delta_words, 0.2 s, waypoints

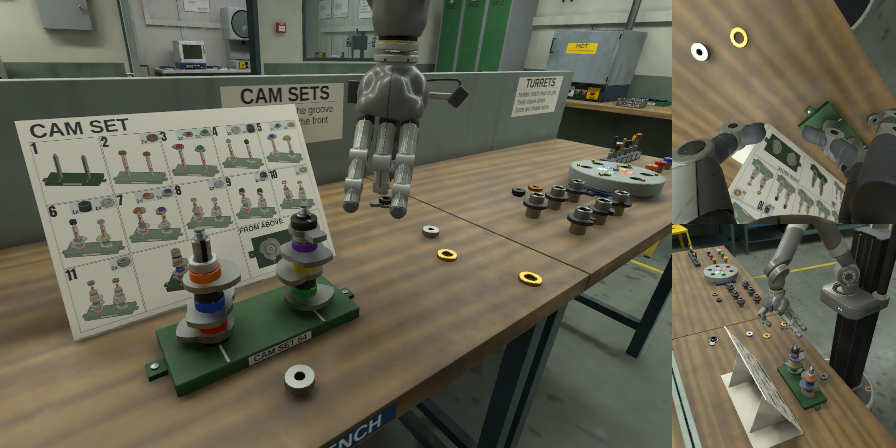R 82 192 557, -1 100 -1, -23 -1 -97, 44, tips 0 -35 157, 30 125 157, 0 33 160, -30 124 157. Camera 362, 1 43 90, 100 -3 0

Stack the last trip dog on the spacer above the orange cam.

R right 39 down 3 away 41 cw 15 close 1t500500500i500500500m500501500r500500500
